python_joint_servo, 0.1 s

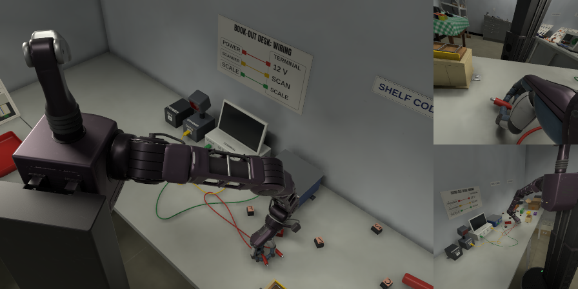R joints 47 63 -116 55 -49 71 44, 171 -457 9, -39 -19 -90, -43 90 0, 3, tips 15 26 90, 16 46 91, 5 37 55, -8 35 50, -18 34 45. Torso joints 848. Base. Camera -533 -407 1139, 73 11 -68, 16 -99 1
arm.servo_j([0.820, 1.108, -2.029, 0.955, -0.859, 1.239, 0.764])
arm.gripper.move(0.003)
arm.move_thumb(0.015, 0.026, 0.090)
arm.move_index(0.016, 0.046, 0.091)
arm.move_middle(0.005, 0.037, 0.055)
arm.move_ring(-0.008, 0.035, 0.050)
arm.move_little(-0.018, 0.034, 0.045)
torso.move(0.848)
base.move(0.000, 0.000, 0.000)

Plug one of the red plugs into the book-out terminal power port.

arm.servo_j([0.880, 1.172, -2.040, 1.062, -0.910, 1.236, 0.823])
arm.gripper.move(0.000)
arm.move_thumb(0.015, 0.028, 0.089)
arm.move_index(0.016, 0.042, 0.089)
arm.move_middle(0.005, 0.038, 0.055)
